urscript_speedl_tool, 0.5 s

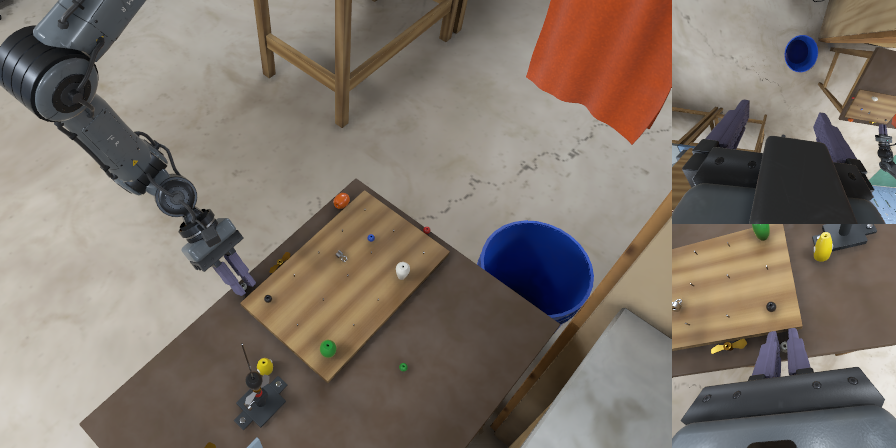R -172 1021 535, 52 71 -47, -67 1 -74, 15. L 631 448 936, 0 100 0, -68 0 -74, 94. Base. Camera 1040, 0 84 55, 100 0 0

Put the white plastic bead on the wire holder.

speedl(in_tool([0.041, 0.008, -0.029, 0.00, 0.00, 0.00]), a=5) # right
rq_move(231) # right
speedl(in_tool([0.000, 0.000, 0.000, 0.00, 0.00, 0.00]), a=5) # left
rq_move(0) # left
set_base([0.000, 0.000, 0.000])
